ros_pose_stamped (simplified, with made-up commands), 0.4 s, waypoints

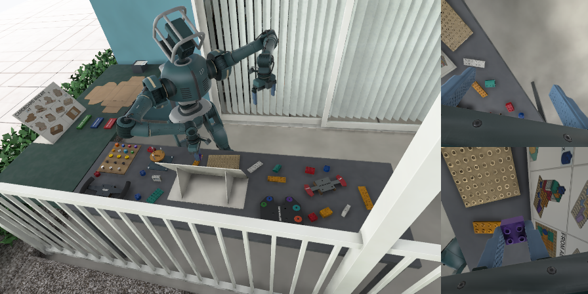R 370 -171 117, 0 0 -100, 78 -62 0, 30. L 430 250 340, 0 -2 -100, -1 100 -2, 110. Base. Camera 1304 -456 1129, -64 29 -71, 53 84 -13
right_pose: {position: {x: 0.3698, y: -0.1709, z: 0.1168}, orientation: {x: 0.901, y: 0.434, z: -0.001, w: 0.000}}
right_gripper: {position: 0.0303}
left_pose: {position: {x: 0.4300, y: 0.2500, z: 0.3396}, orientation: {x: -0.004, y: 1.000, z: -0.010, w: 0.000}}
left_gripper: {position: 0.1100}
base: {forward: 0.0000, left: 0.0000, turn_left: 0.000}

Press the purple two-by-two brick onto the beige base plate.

right_pose: {position: {x: 0.3738, y: -0.1542, z: 0.1068}, orientation: {x: 0.901, y: 0.434, z: -0.001, w: 0.000}}
right_gripper: {position: 0.0004}
left_pose: {position: {x: 0.4301, y: 0.2502, z: 0.3391}, orientation: {x: -0.004, y: 1.000, z: -0.013, w: -0.003}}
